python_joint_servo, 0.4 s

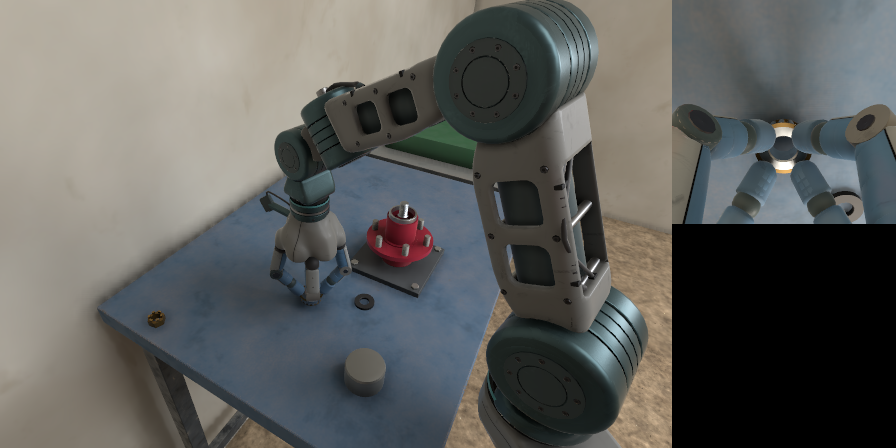R joints 36 -32 19 110 0 51 130, 560 -122 35, 0 0 -100, -69 -72 0, 23, tips 0 -21 156, 21 0 156, 0 21 155, -21 0 155. Torso joints 553. Base. Camera 212 233 534, 52 -62 -59, -76 -65 2
arm.servo_j([0.626, -0.555, 0.336, 1.918, -0.006, 0.883, 2.265])
arm.gripper.move(0.023)
arm.move_thumb(0.000, -0.021, 0.156)
arm.move_index(0.021, 0.000, 0.156)
arm.move_middle(0.000, 0.021, 0.155)
arm.move_ring(-0.021, 0.000, 0.155)
torso.move(0.553)
base.move(0.000, 0.000, 0.000)

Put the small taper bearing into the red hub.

arm.servo_j([0.671, -0.526, 0.230, 1.834, 0.009, 1.076, 2.254])
arm.gripper.move(0.008)
arm.move_thumb(0.000, -0.016, 0.153)
arm.move_index(0.011, 0.000, 0.151)
arm.move_middle(0.000, 0.011, 0.150)
arm.move_ring(-0.011, 0.000, 0.150)
